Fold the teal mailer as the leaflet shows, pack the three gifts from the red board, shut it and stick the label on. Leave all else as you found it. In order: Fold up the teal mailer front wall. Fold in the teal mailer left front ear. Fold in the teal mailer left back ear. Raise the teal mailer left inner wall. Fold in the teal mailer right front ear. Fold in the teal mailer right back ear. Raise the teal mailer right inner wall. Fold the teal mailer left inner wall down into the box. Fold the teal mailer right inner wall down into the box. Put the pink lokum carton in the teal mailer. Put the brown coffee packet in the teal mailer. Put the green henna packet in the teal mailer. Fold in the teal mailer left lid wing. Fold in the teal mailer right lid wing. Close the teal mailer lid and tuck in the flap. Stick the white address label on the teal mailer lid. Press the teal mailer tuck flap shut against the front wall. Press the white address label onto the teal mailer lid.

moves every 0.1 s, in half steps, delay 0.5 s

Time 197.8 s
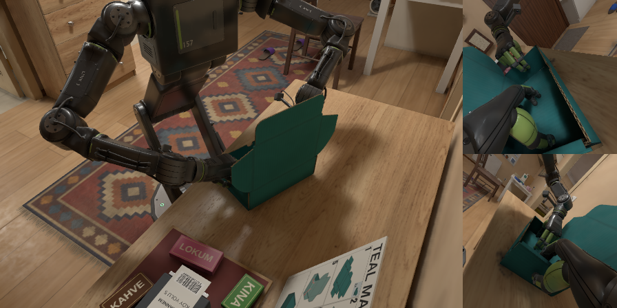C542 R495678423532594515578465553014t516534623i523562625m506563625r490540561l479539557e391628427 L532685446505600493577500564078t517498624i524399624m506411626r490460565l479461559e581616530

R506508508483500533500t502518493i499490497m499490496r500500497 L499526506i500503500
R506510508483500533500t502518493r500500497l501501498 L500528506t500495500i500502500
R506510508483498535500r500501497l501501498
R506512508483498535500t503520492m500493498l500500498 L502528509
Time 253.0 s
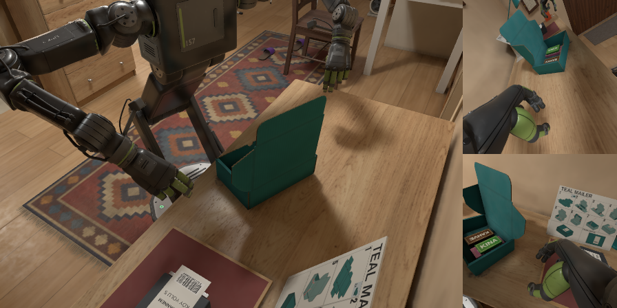C542 R464650398524591534582500442051t515514624i524579625m506580625r490541566l478539559e364592432 L580655513500600500527501596030t515475625i524431626m506431625r490460566l478461559e568589606

hold
hold
hold
hold
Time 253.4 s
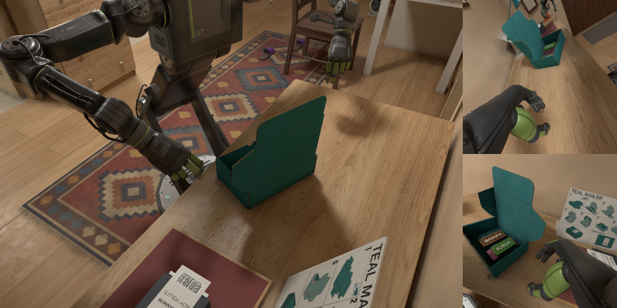C542 R468650409524591534582500442051t515514624i524579625m506580625r490541566l478539559e370593446 L584655525500600500527501596030t515475625i524431626m506431625r490460566l478461559e574589621

hold
hold
hold
hold
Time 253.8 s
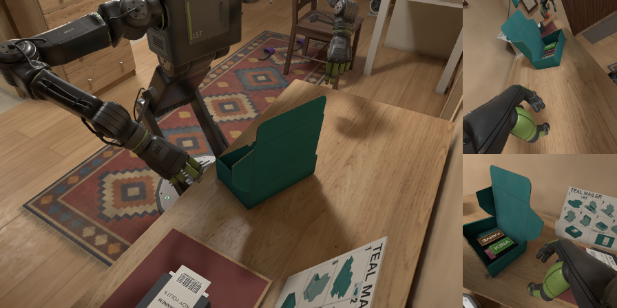C542 R468651408524591535582500443051t515514624i524579625m506580625r490541566l478539559e370593446 L583655523500600500527500596030t515475625i524431626m506431625r490460566l478461559e573589621

R526502478508510492500 L464502470500484500500
R555502454514520485500 L431504439500470500500
R566504443517524482500 L415506422500464500500
R562504442517524484500 L417506423500462500500
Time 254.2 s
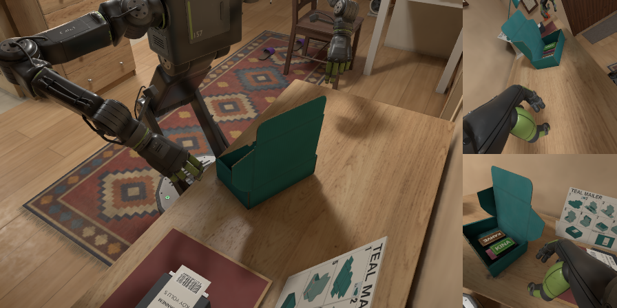C542 R468651408524591534582500442051t515514624i524579625m506580625r490541566l478539559e370593446 L583655524500600500527500596030t515475625i524431626m506431625r490460566l478461559e573589621

R559504447515524483500 L420504426500462500500
R556504450515522483500 L421502428498464500500
R550506449512522485500 L423502431498464500500e539548357
R547508452512520486500 L423504431498462501500e526546343
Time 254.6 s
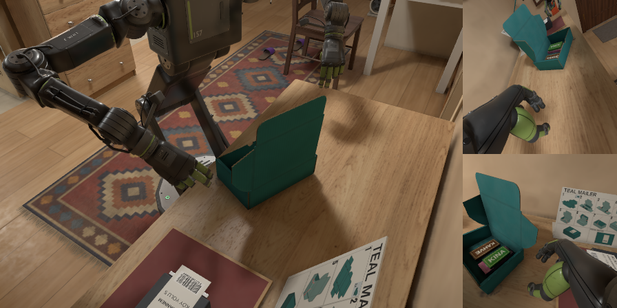C542 R476651402534586538576499435051t515514624i524579625m506580625r490541566l478539559e374598443 L574655516500600500513500599030t515475625i524431626m506431625r490460566l478461559e576590617

R548508475509514490500 L423504429500464500500e510550333
R549504500503508495500 L423504431500466500500e488548330
R543502519 L422504433500466500500
R534496527 L422504433500466500500
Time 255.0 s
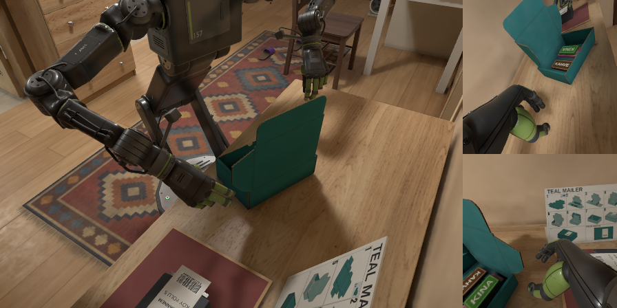C542 R490651389550576541564499423051t515514624i524579625m506580625r490541566l478539559e385609437 L557656499500600500486500599030t515475625i524431626m506431625r490460566l478461559e585598598

R519500523 L424506433500472500500
L428504436500478500500
L432506441e443512407
L437512447e450504427
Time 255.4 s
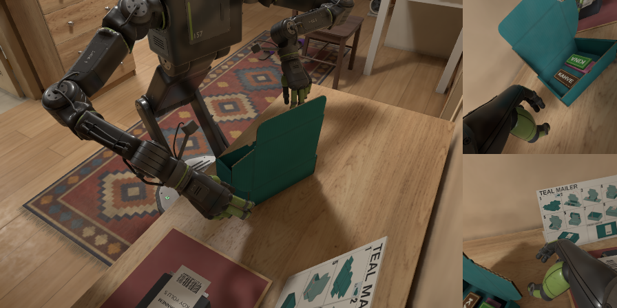C542 R501652385558571541557500418051t515514624i524579625m506580625r490541566l478539559e395614434 L541656483500600500461500592030t515475625i524431626m506431625r490460566l478461559e587608565

L454530461500500500500
L472548479
L488558491
L498558500
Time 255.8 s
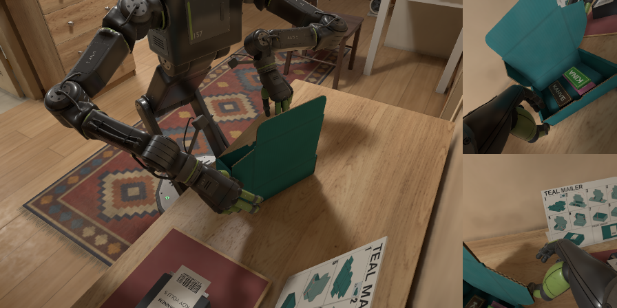C542 R505652388558571540557500418051t515514624i524579625m506580625r490541566l478539559e397614433 L526657468500600500444500583030t515475625i524431626m506431625r490460566l478461559e576616536

L499556504
L499548504
L499530504
hold
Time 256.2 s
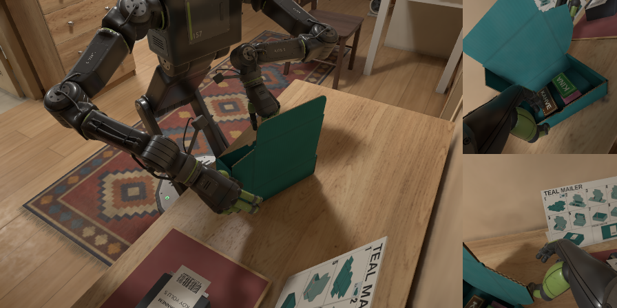C542 R505652388558571540557500418051t515514624i524579625m506580625r490541566l478539559e396614433 L517664460500600501443500582030t515475625i524431626m506431625r490460566l478461559e567619524

hold
Lt500494500i500506500m500505500
hold
Lt500494500i500506500m500505500
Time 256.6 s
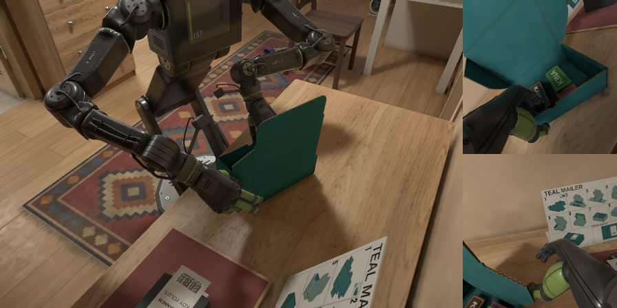C542 R505652388558571540557500418051t515514624i524579625m506580625r490541566l478539559e396614433 L517675460500600500444500583030t515475625i524431626m506431625r490460566l478461559e565625527

Lt500495500i500506500m500505500
Lt500495500i500506500m500505500
Lt500495500i500506500m500505500
Lt500495500i500507500m500505500
Lt500495500i500506500m500505500
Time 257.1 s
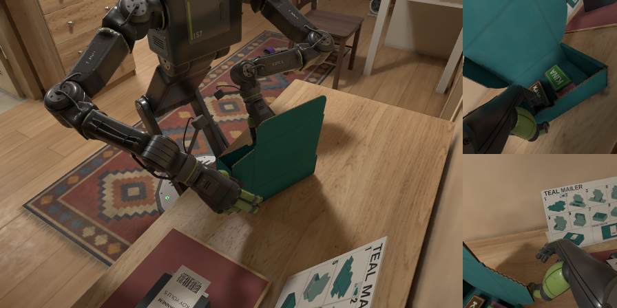C542 R505652388558571540557500418051t515514624i524579625m506580625r490541566l478539559e396614433 L517675460500600500444500583022t515471625i524435626m506434625r490460566l478461559e565626527

Lt500495500i500506500m500505500
Lt500495500i500504499m500506500
L499502504t500497499i499504499m500501500
Lt501485494i497509496m499505496r500499498l500500499
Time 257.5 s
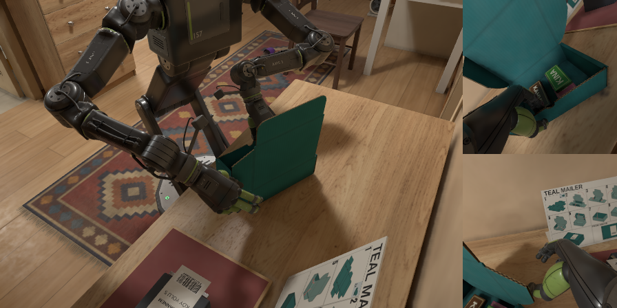C542 R505652388558571540557500418051t515514624i524579625m506580625r490541566l478539559e396614433 L517675460500600500444500583010t515466625i524442626m506440625r490460566l478461559e565626527

Lt503473488i496515494m499511493r500500497l501500497
Lt504466482i495519491m499515491
Lt504468483m499514492r500500497
Lt504467483i494519491r500500497l501500498
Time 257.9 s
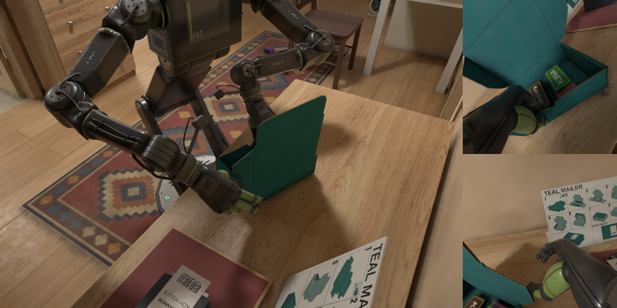C542 R505652388558571540557500418051t515514624i524579625m506580625r490541566l478539559e396614433 L517675460500600500444500583000t515462625i524447627m506446626r490460566l478461559e565626527

Ll500500498
Lr500500497l500500498
Ll500500498
Lr500500497l500499498
